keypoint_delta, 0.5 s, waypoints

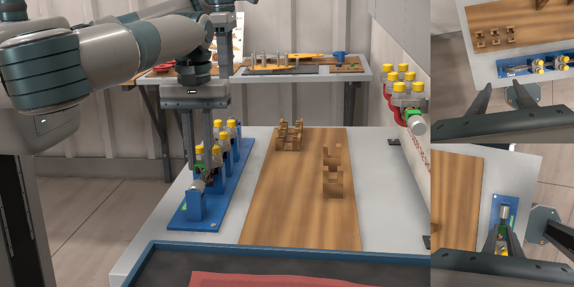R -51 355 916, 0 100 0, -98 0 20, 22. L 15 257 1319, 0 100 0, -21 0 -98, 60. Camera 447, -2 33 95, 100 6 0

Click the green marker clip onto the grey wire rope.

R500520498478501505521501496 L500500500
